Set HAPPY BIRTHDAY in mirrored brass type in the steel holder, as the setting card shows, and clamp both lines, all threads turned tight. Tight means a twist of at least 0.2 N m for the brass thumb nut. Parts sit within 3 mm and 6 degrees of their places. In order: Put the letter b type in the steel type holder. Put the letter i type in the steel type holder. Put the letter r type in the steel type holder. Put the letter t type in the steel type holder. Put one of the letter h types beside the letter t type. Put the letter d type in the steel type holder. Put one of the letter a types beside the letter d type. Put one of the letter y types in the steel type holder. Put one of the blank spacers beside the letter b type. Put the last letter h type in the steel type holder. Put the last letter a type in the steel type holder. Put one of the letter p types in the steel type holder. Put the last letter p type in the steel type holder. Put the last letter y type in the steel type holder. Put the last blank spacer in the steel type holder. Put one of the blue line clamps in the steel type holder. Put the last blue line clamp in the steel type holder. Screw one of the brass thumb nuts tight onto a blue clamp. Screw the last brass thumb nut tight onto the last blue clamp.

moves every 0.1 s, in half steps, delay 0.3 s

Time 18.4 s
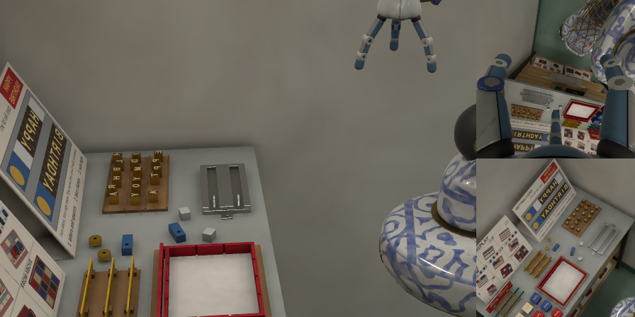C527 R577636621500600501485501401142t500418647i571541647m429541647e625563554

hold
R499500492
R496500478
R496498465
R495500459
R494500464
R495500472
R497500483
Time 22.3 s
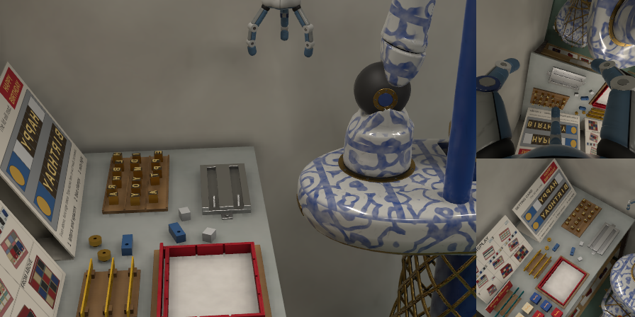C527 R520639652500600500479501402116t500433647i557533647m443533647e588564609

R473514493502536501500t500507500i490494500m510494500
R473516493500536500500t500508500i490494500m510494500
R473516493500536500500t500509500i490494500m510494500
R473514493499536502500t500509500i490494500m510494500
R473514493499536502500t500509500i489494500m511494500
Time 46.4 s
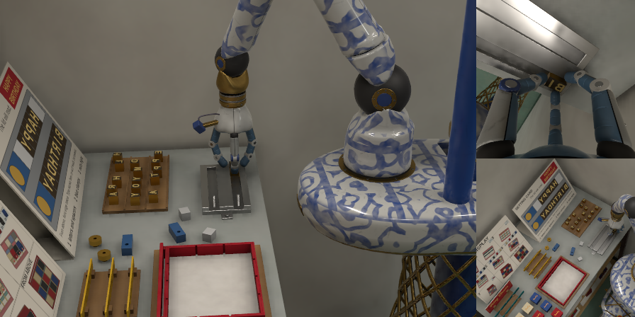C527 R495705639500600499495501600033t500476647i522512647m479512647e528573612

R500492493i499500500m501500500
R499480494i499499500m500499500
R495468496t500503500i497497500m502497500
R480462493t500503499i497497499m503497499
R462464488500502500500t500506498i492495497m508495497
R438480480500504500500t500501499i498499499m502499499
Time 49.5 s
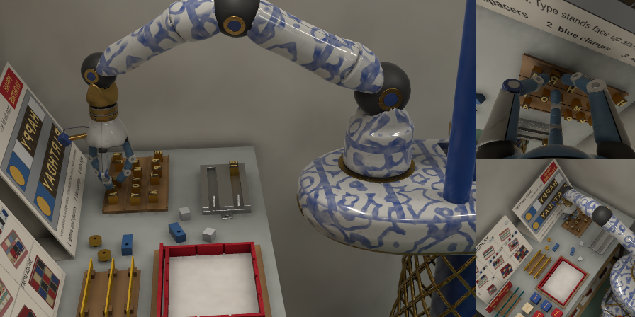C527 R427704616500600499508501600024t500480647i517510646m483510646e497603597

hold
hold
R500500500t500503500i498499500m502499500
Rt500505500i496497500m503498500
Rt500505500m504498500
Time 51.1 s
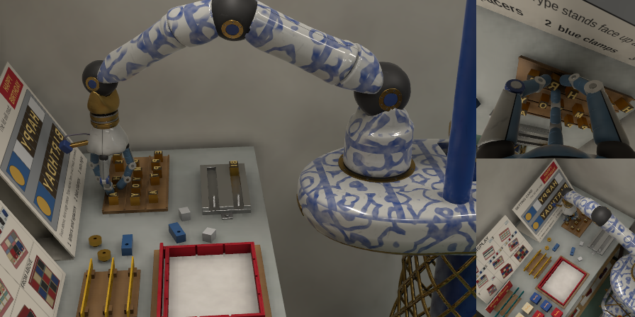C527 R427706616500600499508501600018t500483646i514508646m485509646e497604597

R515456503
R530454507i492495496
R555470512500496500500t500508497m509495496
R579490517500494500500t500509496i491494495m510494495
R592498519500494500500
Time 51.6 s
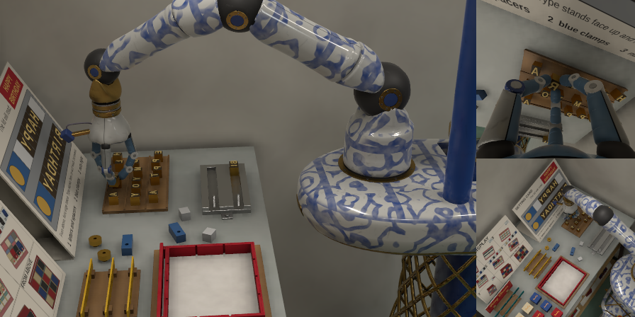C527 R432697617499600499507501600018t500483646i514508646m485509646e501598597

R599500520500494497500
R602502522500494497500
R602502522
R602502522501496498500
R601502521500494497500
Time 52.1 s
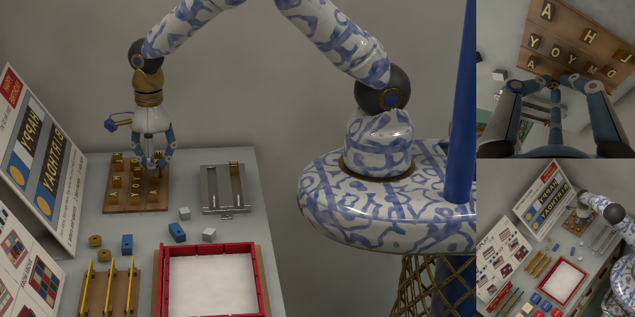C527 R459697623499600499501501600017t500483646i513508646m485509646e515582599

R598500521500494497500
R594502521500494497500
R583504518501494498500
R567506516501496498500
R546512511
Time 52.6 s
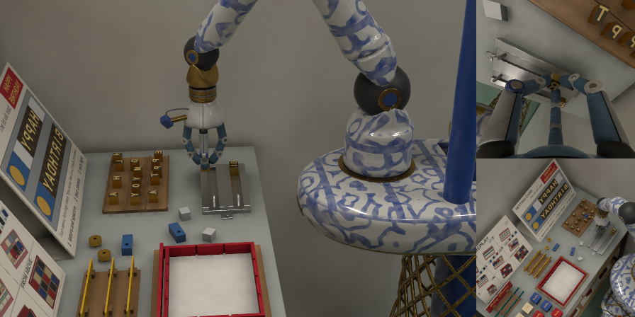C527 R484697628499600499496501600017t500483646i513508646m485509646e530571604

R525520506
R512518504
R504510501
R501504498
R500502500
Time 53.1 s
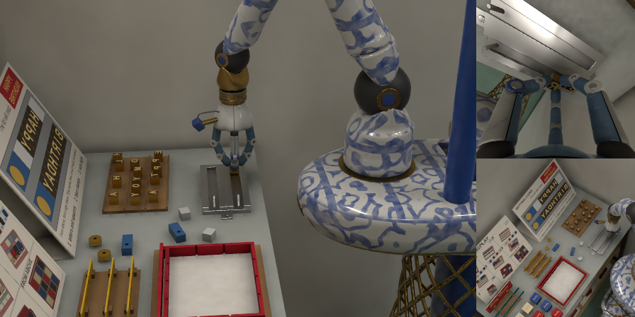C527 R495701630500600500494500600017t500483646i513508646m485509646e533570606

hold
hold
Rm509493495
hold
R500500500500498500500
R497506500500494500500
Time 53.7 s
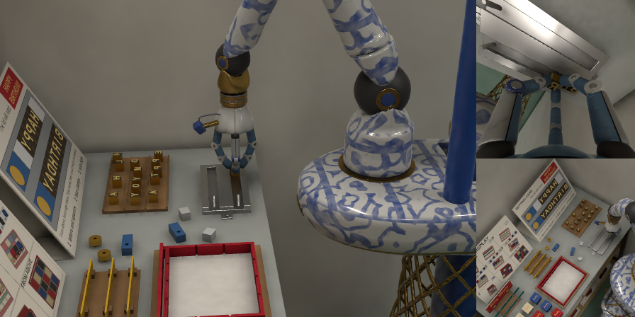C527 R495701630500600500495500600017t500483646i513508646m485509646e533570606

R496514499500490500500
R498514499
R500512500
R500510500
R499510502500498500500t500506497i494495496m508495496
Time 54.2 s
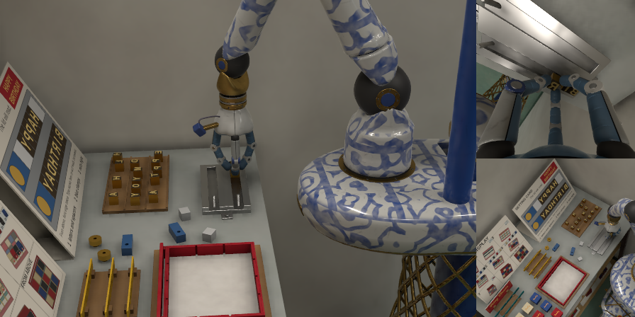C527 R495704630500600500489500599017t500483646i513508646m485509646e531571607

Rt500502499i498498499m503498499
Rt500499500i501500500m499500500
Rt500499500i501501500m499501500
Rt500499500i502501500m498501500
Rt500498500i502502500m497502500
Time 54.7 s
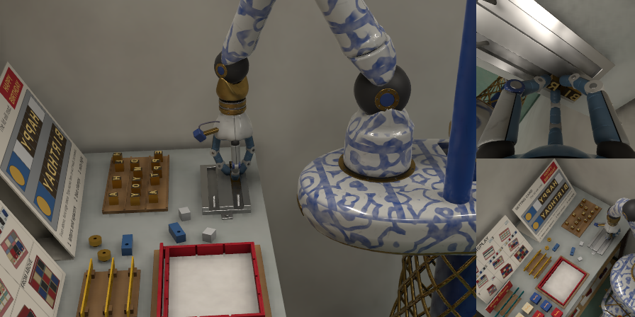C527 R495705631500600500489500599021t500481647i515509645m484509645e529572608

R500502500t500496500i504503501m496503501
Ri504503501m495503501
Rt500498500i505503501m495503501
Ri505503501m495503501
hold
R500500503500502500500m496502502
R501500506500504500500i503502502
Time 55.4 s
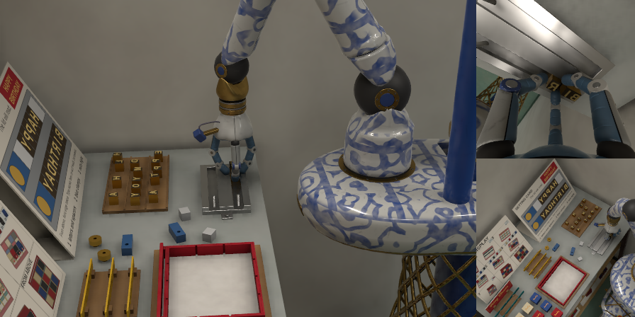C527 R495706630500600500489500599028t500477647i517511645m481511645e529572608

R500500507
R500500510500502500500
R501500513500504500500m498502501
R501500516m499502501
R499500514500504500500
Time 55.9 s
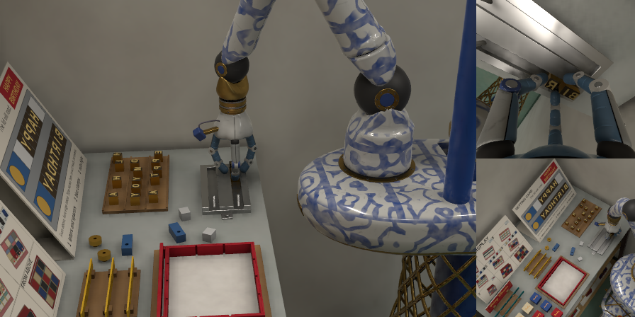C527 R495705632500600500491500600031t500477647i520512646m478512646e529572608

R499500512i500501500
Ri499500500m500501500
R500502503m501500500
hold
Rt500502499i498499499m501500500
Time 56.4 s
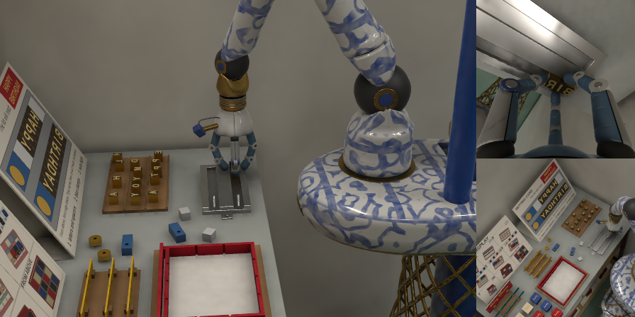C527 R495705635500600500493500600032t500476647i520512647m478512647e528573609

R500500500m501500500
R501498496
R500492493m501499500
R499480494m502499499
R497470498t500501500i500499501m502499500
R484464498t500502500i498498500m503498499
R464464496498498499500t500500501i500500501m501499501
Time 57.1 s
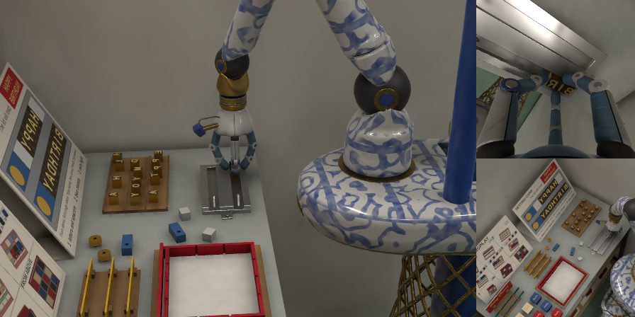C527 R495703634500600500493500600029t500478646i518511646m480512646e530571608

R440478491498496499500t500501500i498498499m503498499
R421494490500492500500t500499500i501501500m500500501
R408500488500492500500
R403502487500492500500
R406502487500492503500
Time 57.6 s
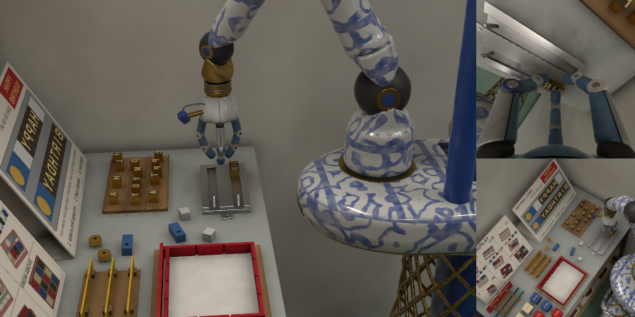C527 R479696632501600499489501599025t500479646i517510646m482510646e529572606

R411502487500492503500
R421502490500494503500
R434504492499494502500
R455506495
R471510496500498503500
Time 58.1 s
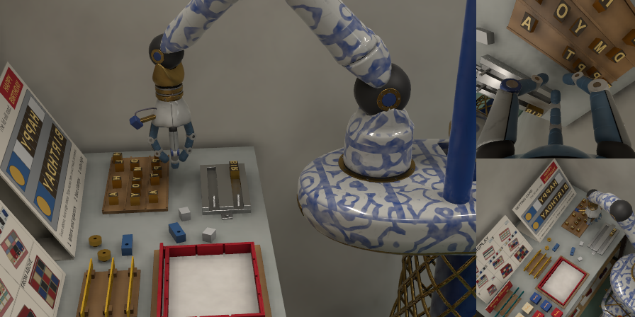C527 R455697628501600500483501598027t500478646i518511646m482511647e514582603

R484510498
R494508498
R497504500
R500502500
hold
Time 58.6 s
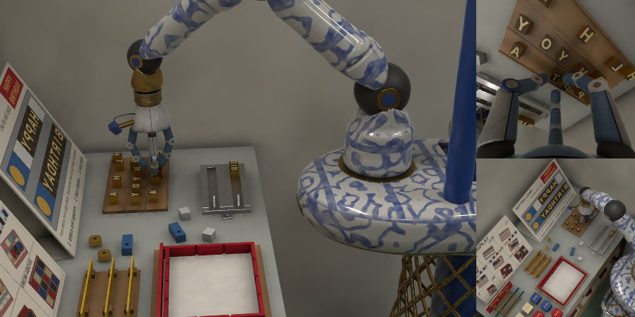C527 R449699628500600499481501598027t500478646i518511646m482511647e509587603

hold
R502510501
R502520501
R503522500
R503518500
R500516500
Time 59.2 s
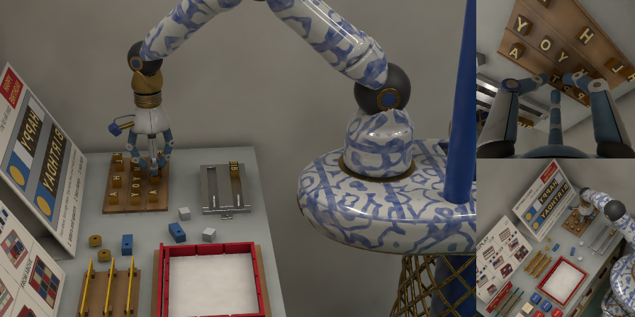C527 R449702628500600499481501598027t500478646i518511646m482511647e508588604

R500514500
hold
hold
Rt500502500i499499500m503498499
Rt500504500i497498500m505497499
